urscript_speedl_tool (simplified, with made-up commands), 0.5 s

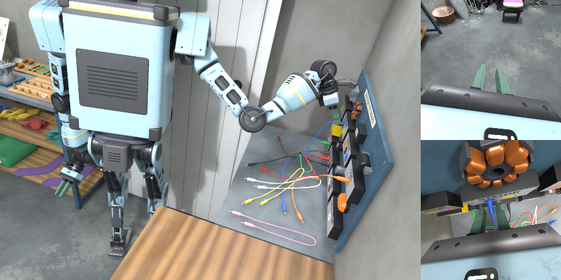R 549 530 961, 50 85 -18, -32 -1 -95, 22. L -606 1094 994, -33 55 -77, -84 19 50, 22. Base. Camera 1598, 6 58 82, 99 -11 0

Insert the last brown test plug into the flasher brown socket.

right: speedl(in_tool([-0.048, -0.103, -0.044, 0.50, -0.01, -0.78]), a=5)
right: rq_move(203)
left: speedl(in_tool([0.000, 0.000, 0.000, 0.00, 0.00, 0.00]), a=5)
left: rq_move(204)
set_base([0.000, 0.000, 0.000])
